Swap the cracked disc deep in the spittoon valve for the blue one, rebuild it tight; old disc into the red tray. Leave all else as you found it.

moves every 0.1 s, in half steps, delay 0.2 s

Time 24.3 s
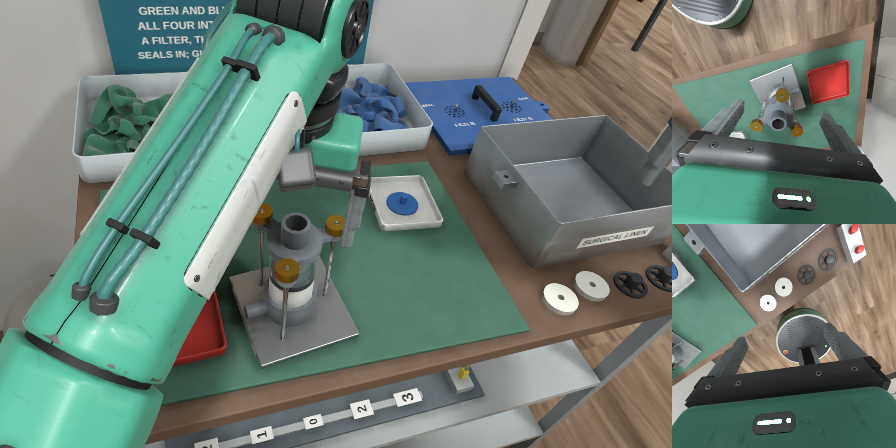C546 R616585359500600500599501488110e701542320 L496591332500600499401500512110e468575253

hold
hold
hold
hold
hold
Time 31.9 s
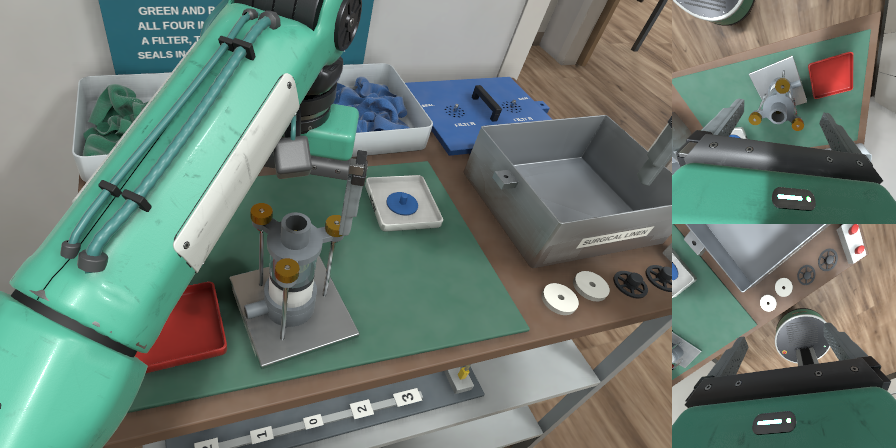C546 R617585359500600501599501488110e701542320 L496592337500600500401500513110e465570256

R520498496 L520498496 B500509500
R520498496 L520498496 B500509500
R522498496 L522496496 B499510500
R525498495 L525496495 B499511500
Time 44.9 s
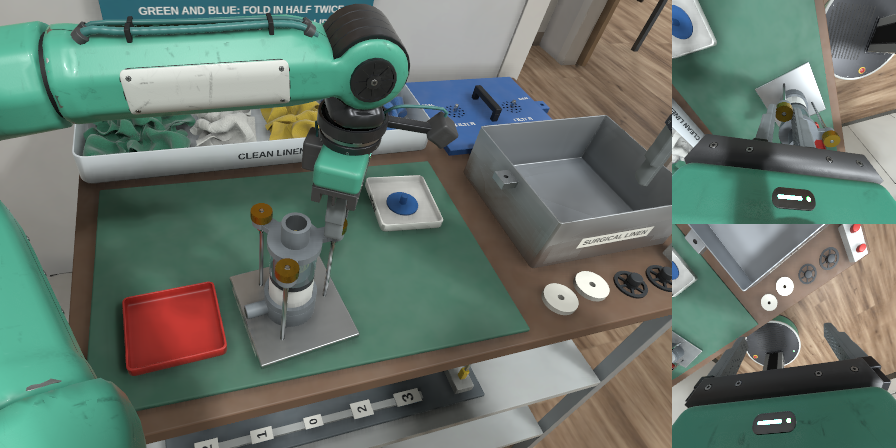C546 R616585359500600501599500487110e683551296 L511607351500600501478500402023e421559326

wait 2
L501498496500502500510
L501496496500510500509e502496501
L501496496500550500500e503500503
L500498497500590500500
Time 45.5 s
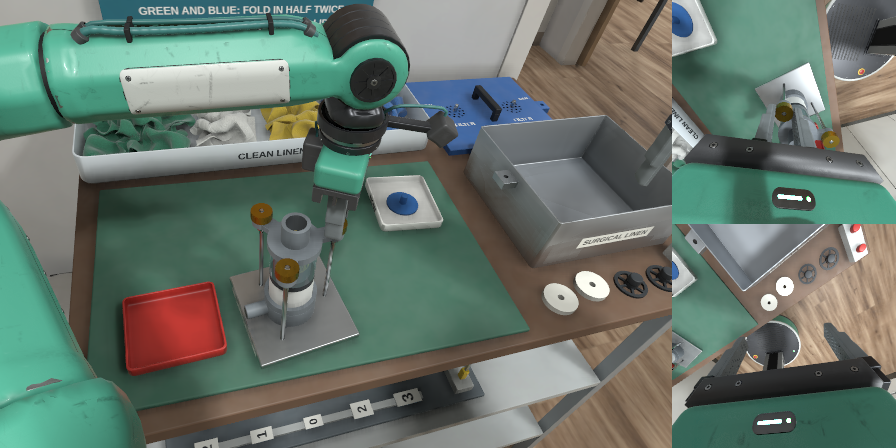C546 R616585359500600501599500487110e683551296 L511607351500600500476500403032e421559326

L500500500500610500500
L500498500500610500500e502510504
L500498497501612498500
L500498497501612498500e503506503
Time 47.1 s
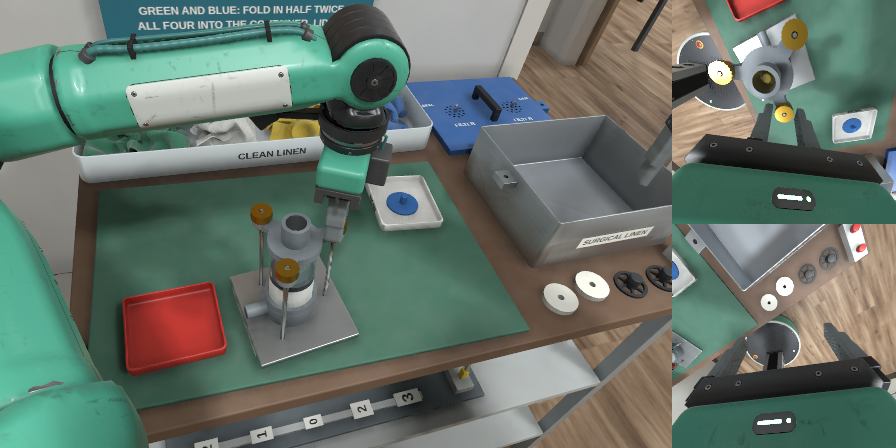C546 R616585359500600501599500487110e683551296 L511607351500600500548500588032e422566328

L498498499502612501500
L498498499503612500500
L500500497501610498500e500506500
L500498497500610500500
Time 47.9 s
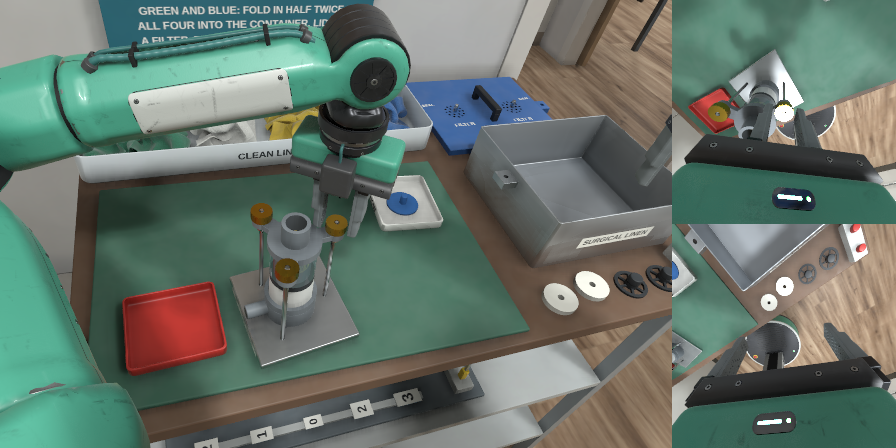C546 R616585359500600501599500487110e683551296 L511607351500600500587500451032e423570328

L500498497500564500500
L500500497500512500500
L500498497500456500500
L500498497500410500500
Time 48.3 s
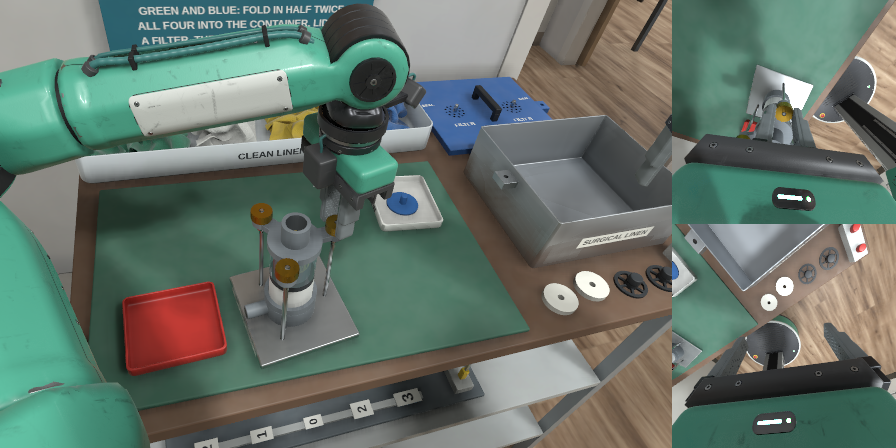C546 R616585359500600501599500487110e683550296 L511607351500600500559500420023e423571328

L500498497500392500500e500494500
L500498497498390499500
L500498497498388499500e503490500
L500498497497388500500
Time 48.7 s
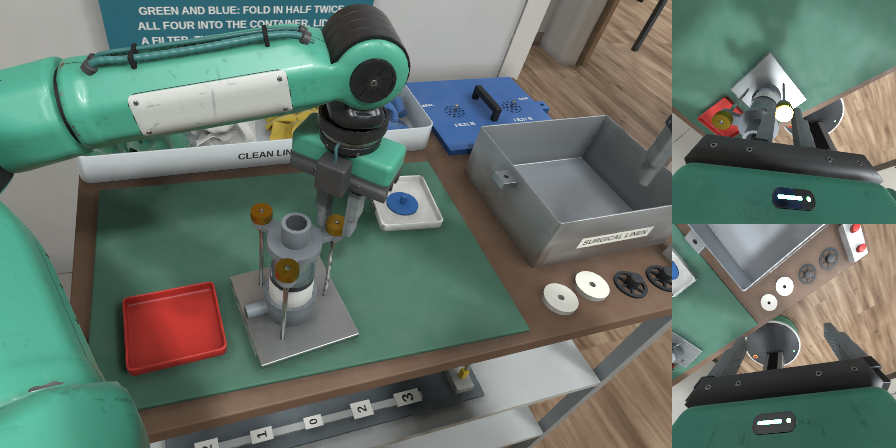C546 R616585359500600501599500487110e683550296 L511607351500600501599500487023e422570328

L500498497497388500500
L500498497500388500500e500492500
L500498497500388500500
L498498496499388502500
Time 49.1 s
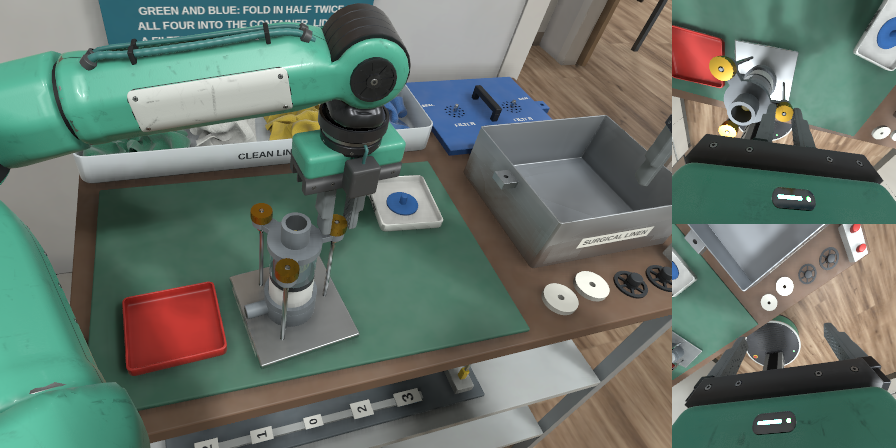C546 R616585359500600501599500487110e683551296 L511607351500600500575500566023e422568328

L498498496499390502500e500490500
L498498496497388500500
L498498496497388500500
L498498496497388500500
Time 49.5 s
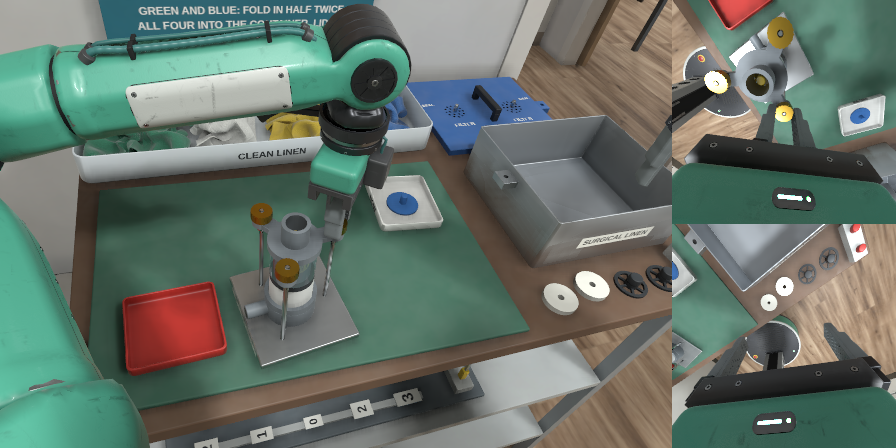C546 R616585359500600501599500487110e683551296 L512607351500600501512499599023e422566327

L498496496497388500500e504490501
L498496496497390500500
L498496496497388500500
L498496496497386500500e498488499
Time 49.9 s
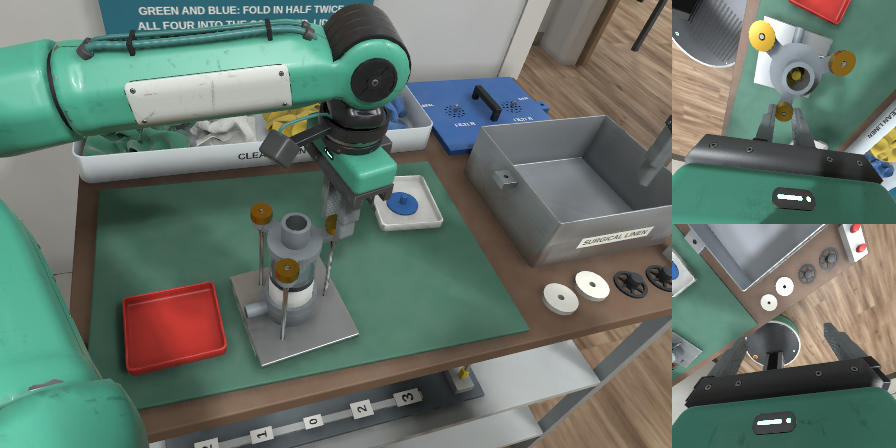C546 R616585359500600501599500487110e683551296 L511607351500600501434499575023e422564327

L500496494497388500500
L500496494498388499500
L500496494498388499500
L500496494498390499500e501488498
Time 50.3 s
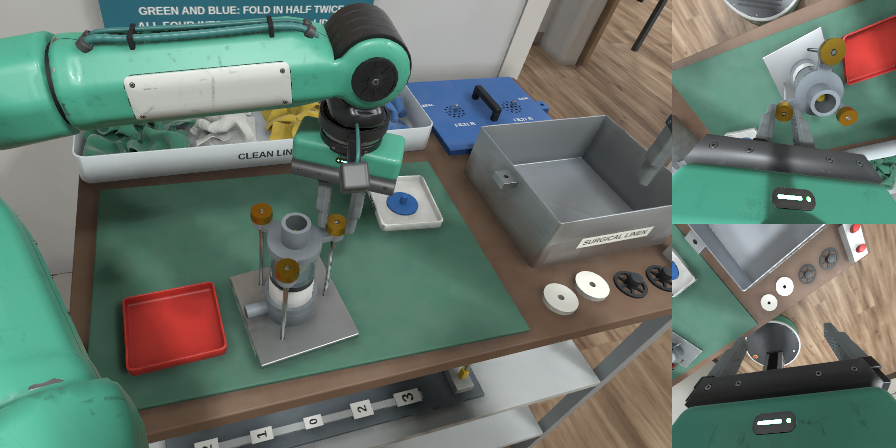C546 R616585359500600501599500487110e683551296 L511607351499600501401500488023e422562327

L500496494498390499500
L500496494498390499500
L500496494498388499500e501488498
L501496496498396499500
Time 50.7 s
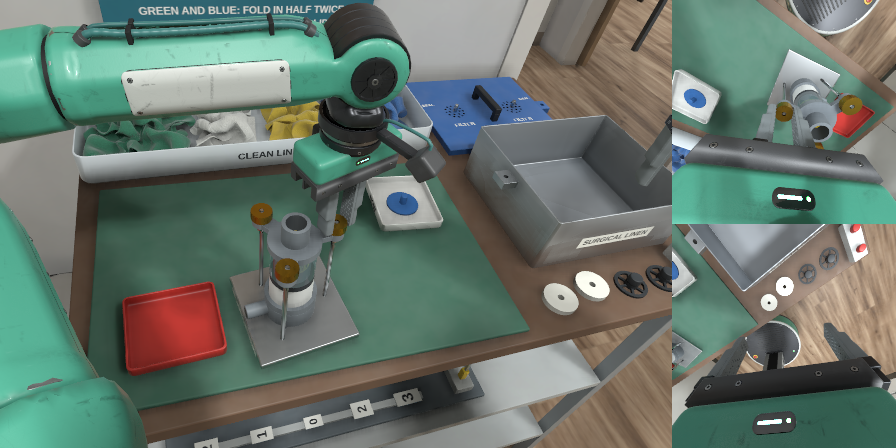C546 R616585359500600501599500487110e683551296 L511607351500600501442500418023e421560326

L501496496498434499500
hold
hold
hold
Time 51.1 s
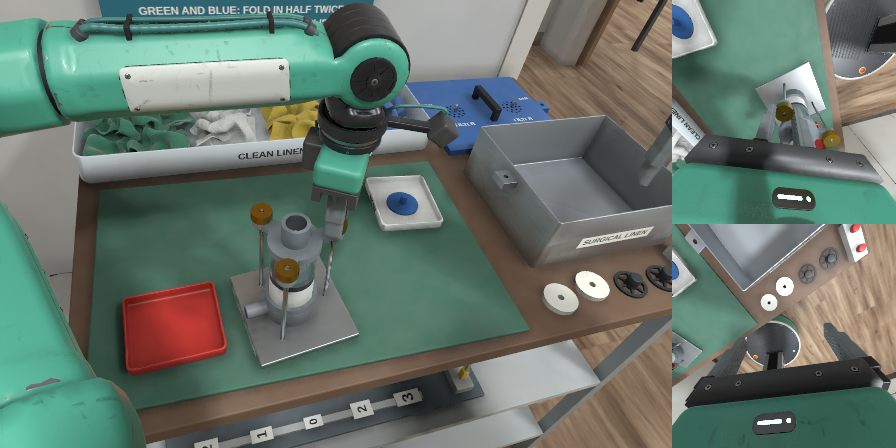C546 R616585359500600501599500487110e683551296 L511606351500600501478501402023e421558326

L501496496498502499510
L501494496498510499509
L501496496500548500500
L500498497500588500500
L498500499500608500500e505506504
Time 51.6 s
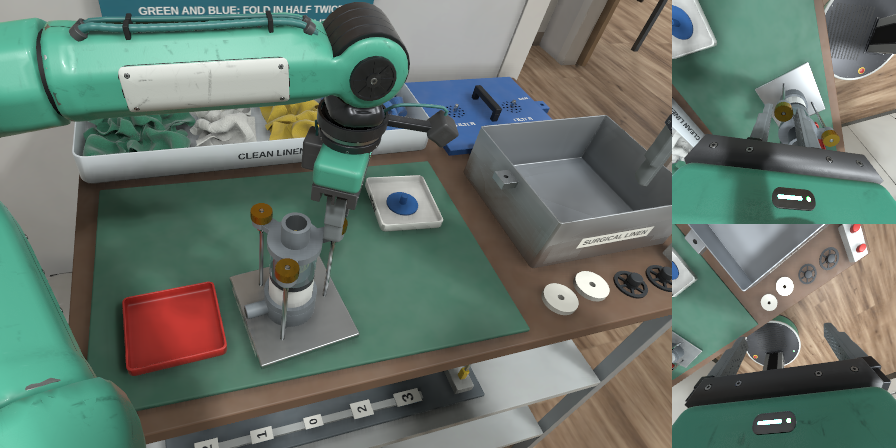C546 R616585359500600501599500487110e683551296 L511606351500600501463500407032e421559326

L498500499500612500500
L500498497503612500500
L500500497503612500500
L501500498500612500500e502510504
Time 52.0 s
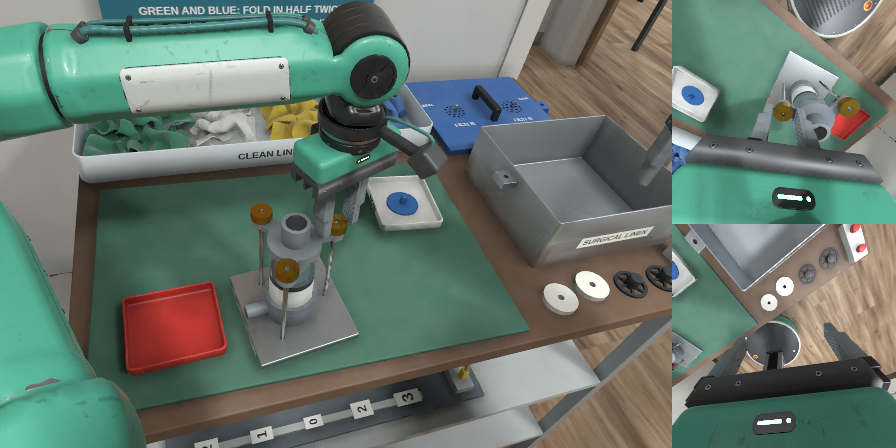C546 R616585359500600501599500487110e683551296 L511606351500600500411500455032e421561326

L501498498500612500500
L500498497502610501500
L500498497502610501500e502510504
L500500497501612498500
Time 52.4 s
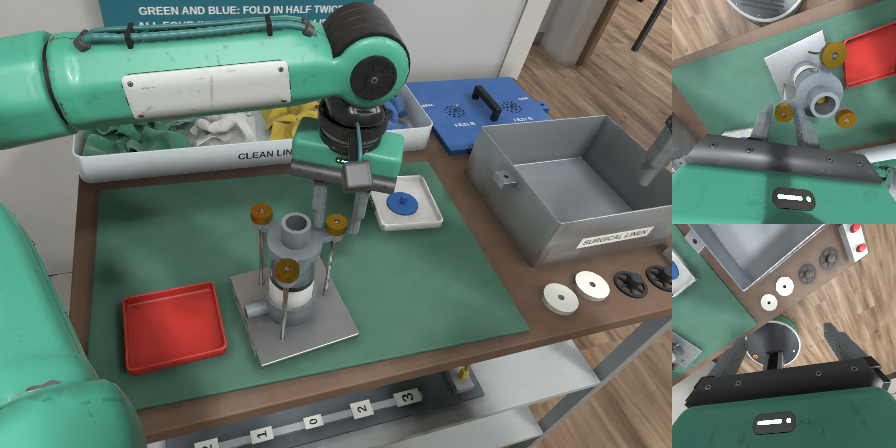C546 R616585359500600501599500487110e683551296 L511606351500600500407500537032e422563327

L498498499501612498500
L498500499500612500500e505508504
L501500498502612501500
L501498498503612500500
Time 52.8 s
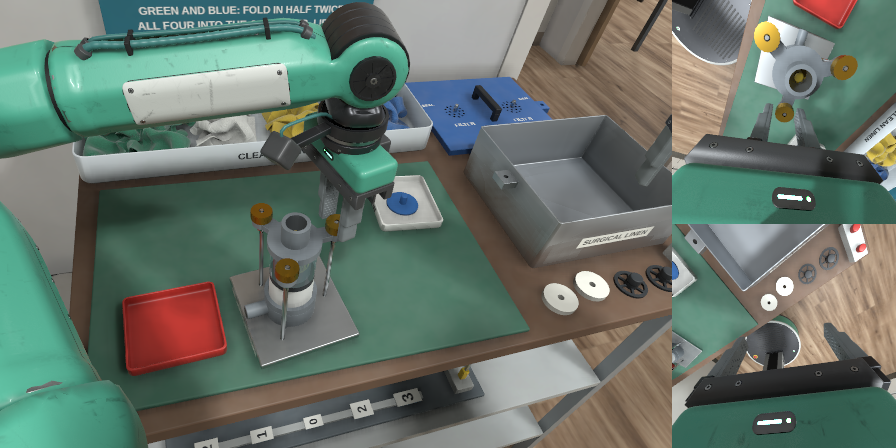C546 R616585359500600501599500487110e683551296 L511606351500600500466500594032e422565327

L500498497500610500500e503504503
L500498497500612500500
L500498497501612498500
L498500499501610498500
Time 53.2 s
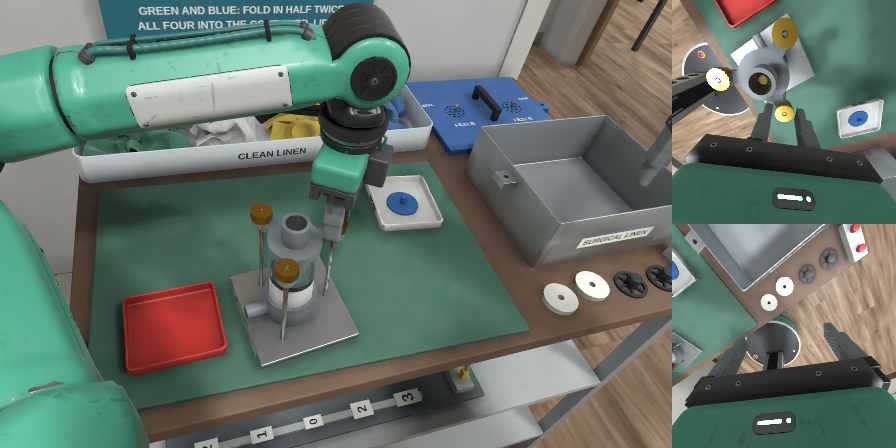C546 R616585359500600501599500487110e683551296 L511606351500600500548500588032e422567328

L498500499503610500500e502504501
L500500497503610500500
L500498497502612501500
L500498497500612500500
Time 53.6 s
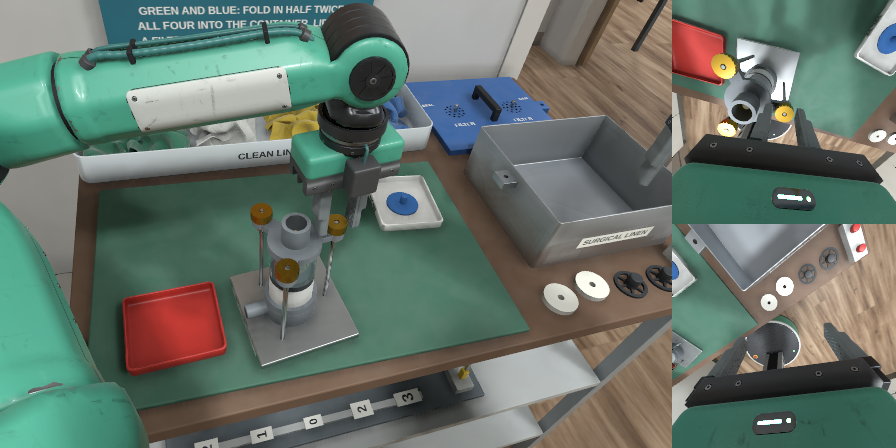C546 R616585359500600501599500487110e683550297 L511607351500600500597500523032e422568328

L501498498501612498500e502508501
L498500499501612498500
L498498499500604500481
L500498497500562500500
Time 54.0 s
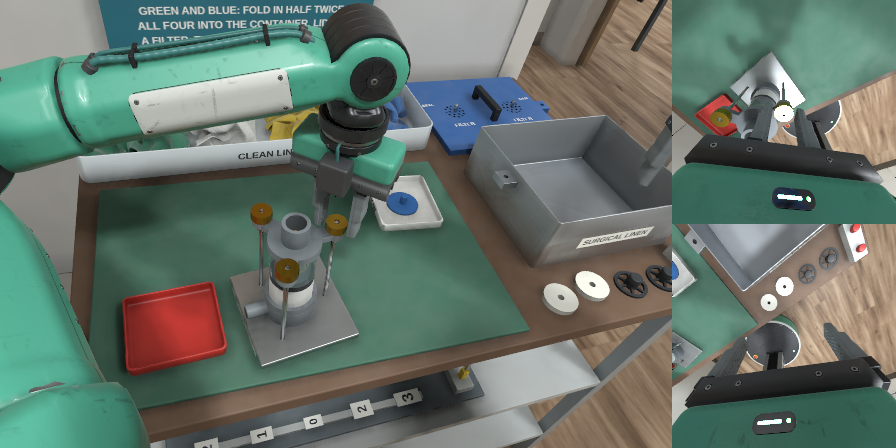C546 R616585359500600501599500487110e683551296 L511607351500600500581500442032e422570328

L500500497500514500500
L500500497500456500500e498490499
L500500497500410500500
L500500497500390500500
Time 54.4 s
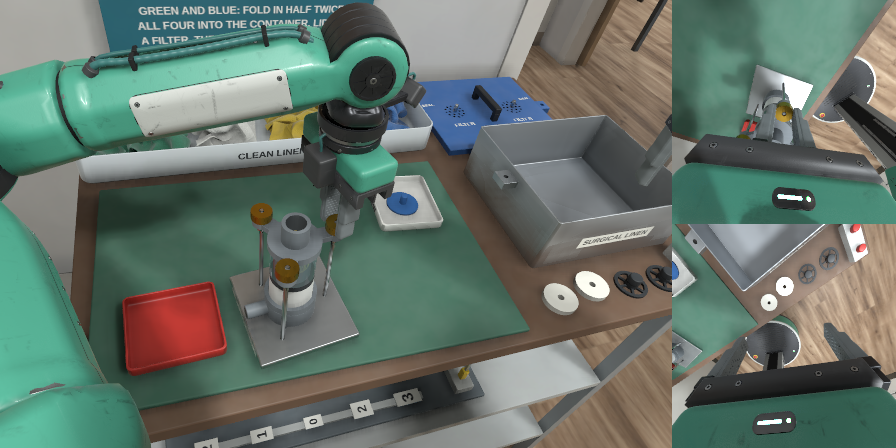C546 R616585359500600501599500487110e683551296 L511607351500600500559500419023e423570328

L500500497499390502500
L500498497499388502500
L500498497500388500500e498488499
L500498497500388500500
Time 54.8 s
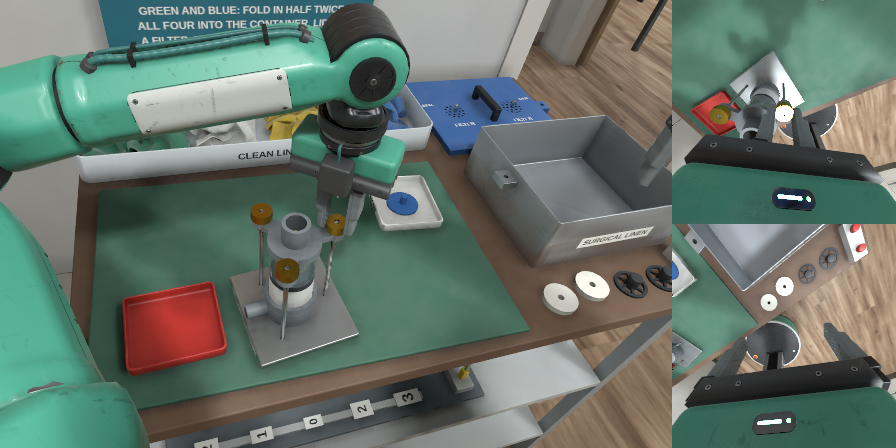C546 R616585359500600501599500487110e683550296 L511607351500600500599500487023e423569328

L500498497499388502500
L500498497497388500500
L500498497498388499500
L498498496500390500500e497488497
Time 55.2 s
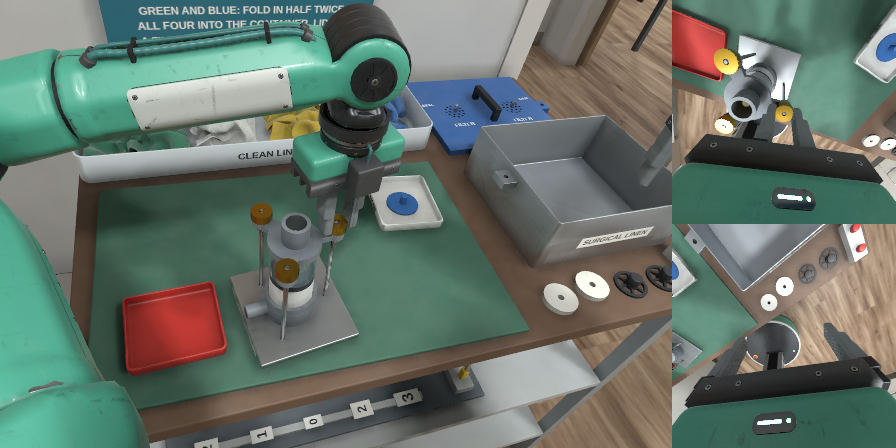C546 R616585359500600501599500487110e683551296 L511606351500600500568500573023e422568328

L498498496499390502500
L498498496497388500500
L498498496497388500500
L498498496497388500500e498490499
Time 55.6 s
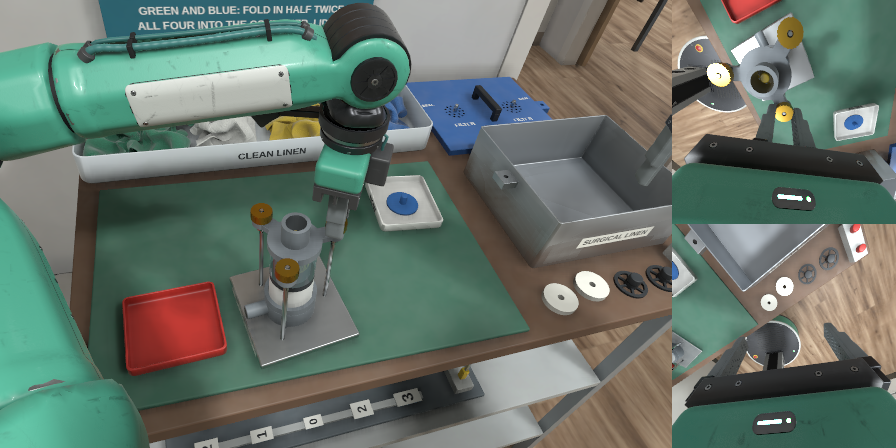C546 R616585359500600501599500487110e683551296 L512606351500600501491499600023e422566327

L498498496497390500500
L498498496497390500500
L498498496497388500500
L500498494497388500500e500490500
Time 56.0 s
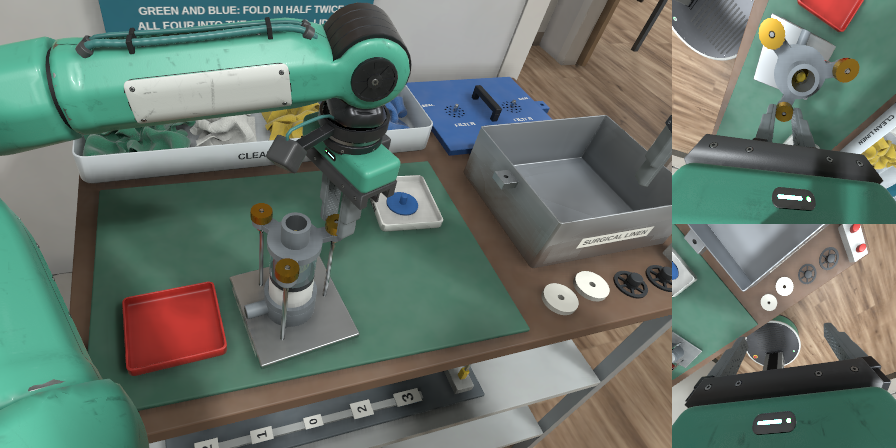C546 R616585359500600501599500487110e683551296 L511606351500600501426499567023e422564327

L500496494498390499500
L500496494498390499500
L500496494498388499500e501488498
L500496494498386499500
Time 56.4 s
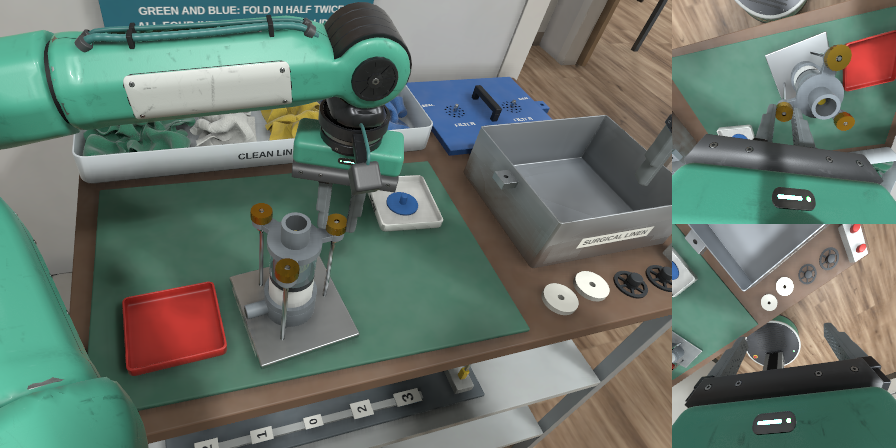C546 R616585359500600501599500487110e683551296 L511606351499600501402500479023e422562327

L500496494498388499500
L501496496498390499500
L501496496498396499500e501486498
L501496496498436499500
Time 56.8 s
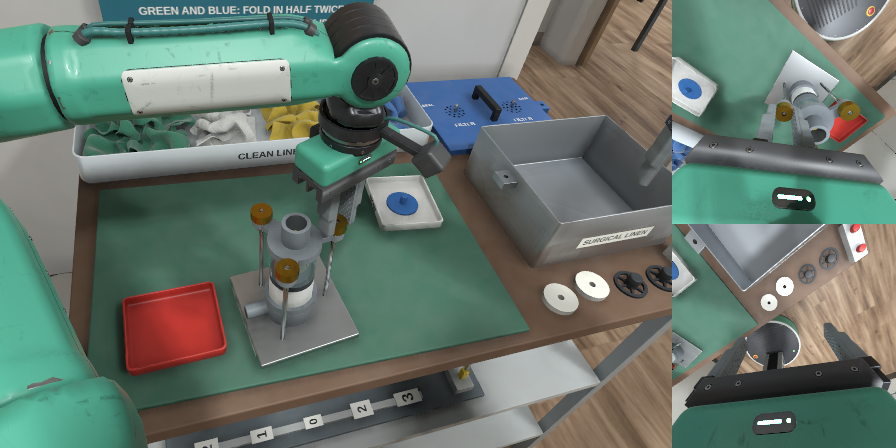C546 R616585359500600501599500487110e683551296 L511606351499600501452500413023e421559326

L501496496498478499500
hold
hold
L501496496500502500510
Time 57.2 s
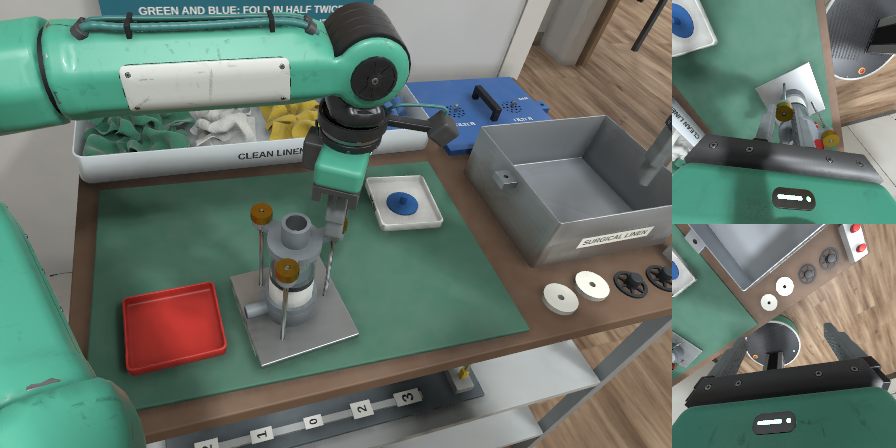C546 R616585359500600501599500487110e683551296 L511606351500600501479501402023e421558326

L501496496500510500509
L501496496500548500500
L500498497500590500500
L500500500500608500500
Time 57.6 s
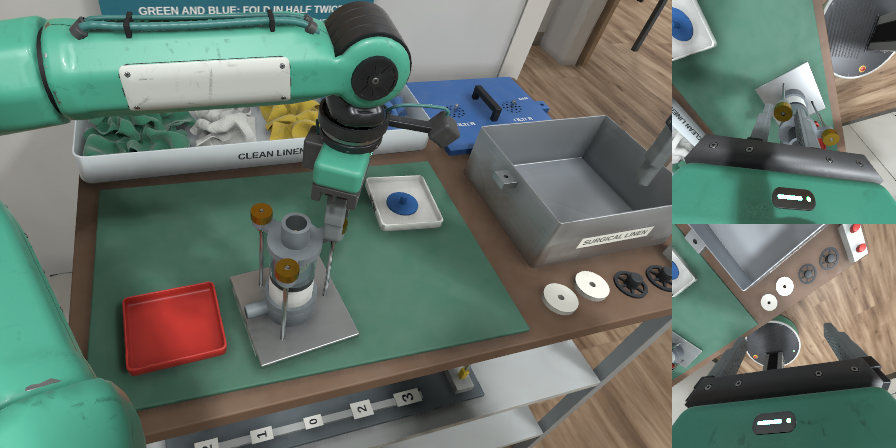C546 R616585359500600501599500487110e683551296 L511606351500600501464501407032e421558326

L498500499500612500500e500510503
L500498497500612500500
L500498497500610500500
L501500498501612498500e505510504
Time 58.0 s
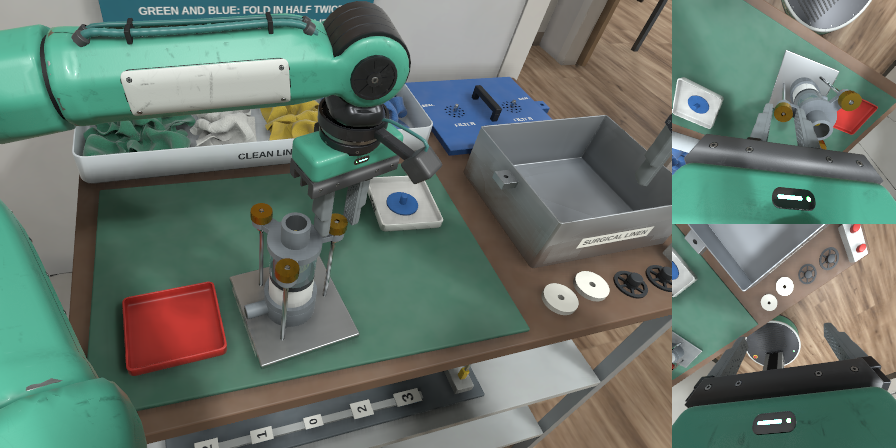C546 R616585359500600501599500487110e683551296 L511606351500600500407500464032e422561326

L500498500501610498500
L498498499503612500500
L500500497502612501500
L500500497502610501500e505504504
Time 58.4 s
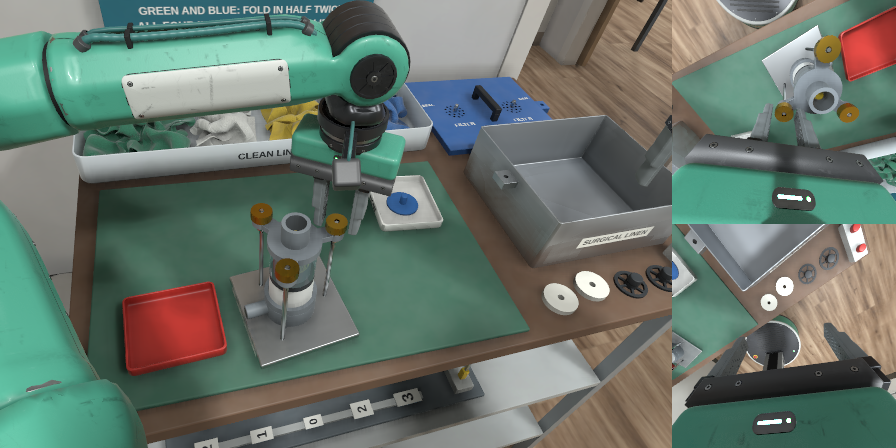C546 R616585359500600501599500487110e683551296 L511606351500600500412500547032e422563327

L500498497500610500500
L500498497500612500500
L500498497501610498500
L498500499501612498500e502508501
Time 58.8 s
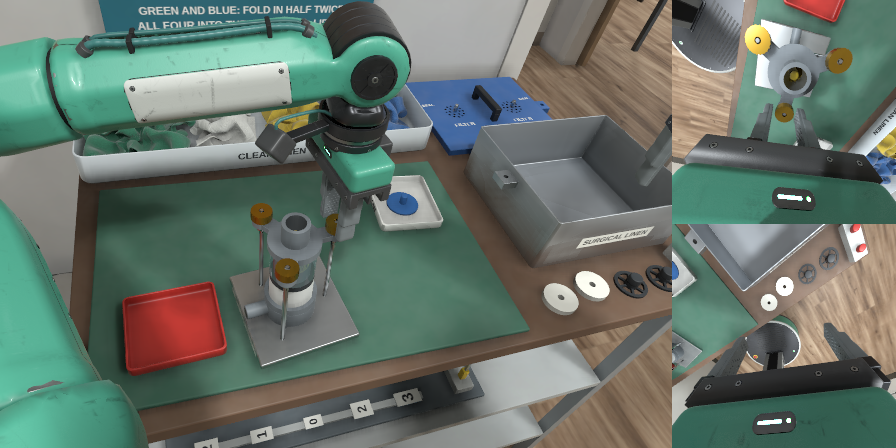C546 R616585359500600501599500487110e683551296 L511606351500600500476500597032e422565327

L498500499503612500500
L500498497502612501500
L500498497500612500500e505508504
L501500498501610498500
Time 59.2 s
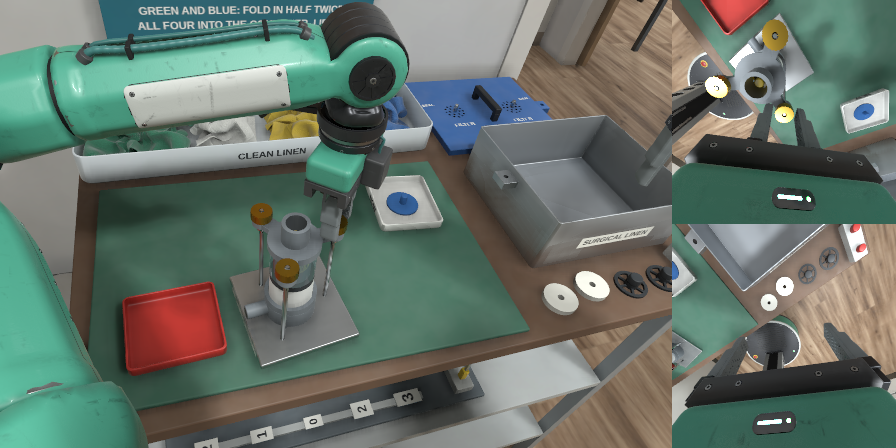C546 R616585359500600501599500487110e683551296 L511606351500600500565500576032e422567328

L500500497501610498500
L500498497502612501500e500506503
L498498499503612500500
L500498497501612498500
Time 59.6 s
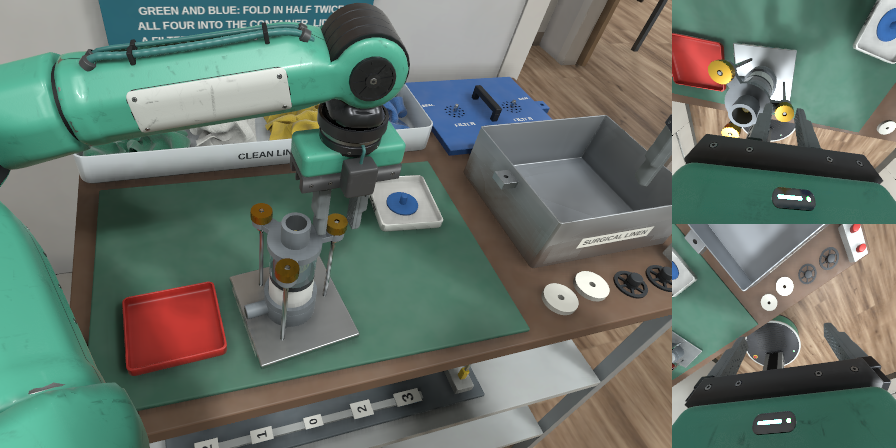C546 R616585359500600501599500487110e683551296 L511606351500600500600500501032e422569328

L500500497500610500500
L501500498500610500500e505506504
L501500498501604498481
L500498497501564498500
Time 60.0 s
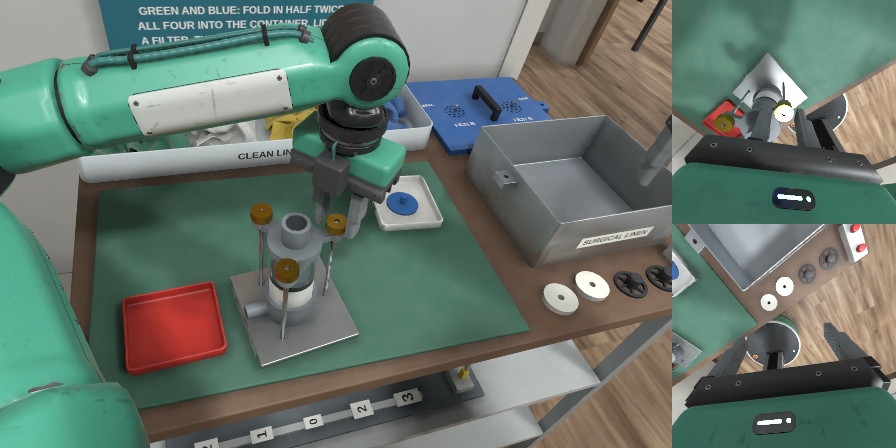C546 R616585359500600501599500487110e683550296 L511607351500600500575500434032e423571328

L500498497500512500500
L500498497500454500500
L500498497500410500500e498490499
L500498497499392502500
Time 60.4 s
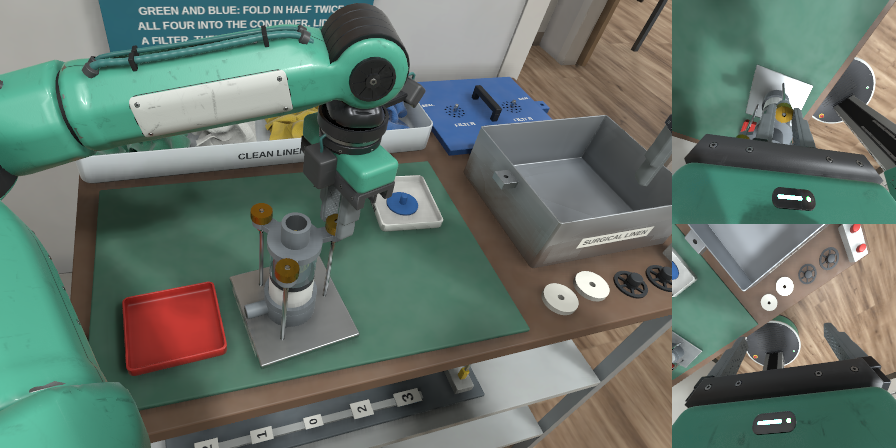C546 R616585359500600501599500487110e683550296 L511607351500600500566500425023e423571328

L500496497499388502500
L500496497500390500500
L500496497500390500500e498488499
L500496497498388499500
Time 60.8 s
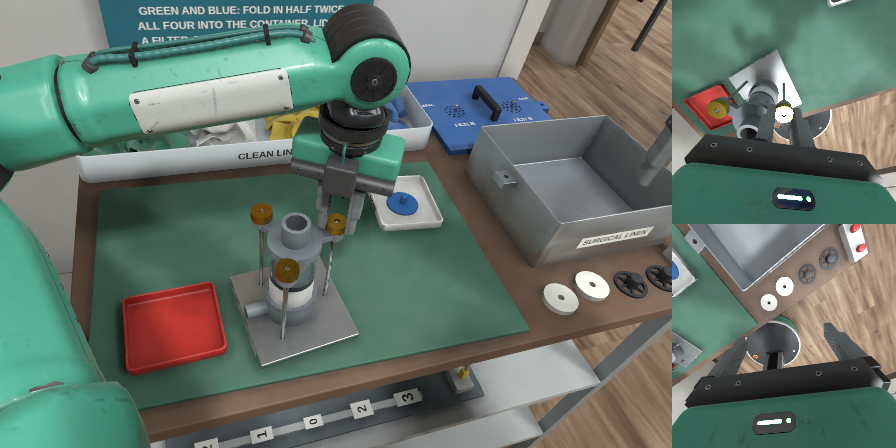C546 R616585359500600501599500487110e683551296 L511607351500600501600500497023e423569328

L500496497498388499500
L498496496499388502500
L498496496499390502500
L498496496500388500500e498490499
